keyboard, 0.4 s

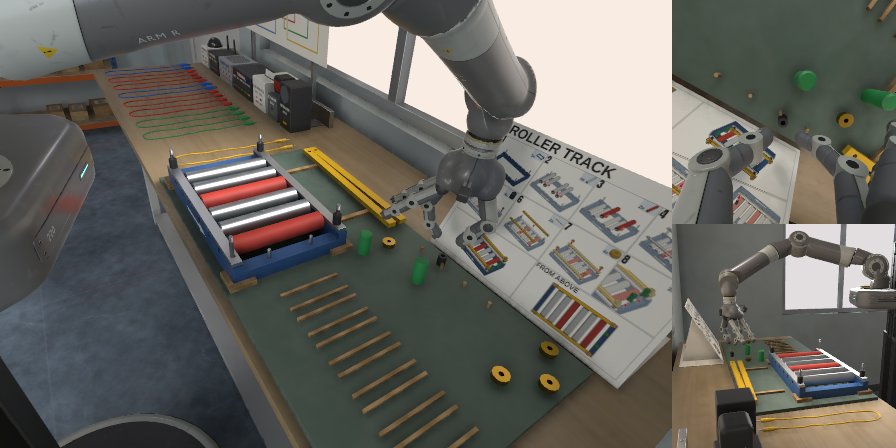R 258 450 624, -3 100 2, -89 -3 45, 27, tips 0 -26 176, 30 124 157, 0 24 178, -30 125 157. Base. Camera 1363, 5 58 81, 100 -8 0

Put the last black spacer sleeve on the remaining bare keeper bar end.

> a1 f36 w1
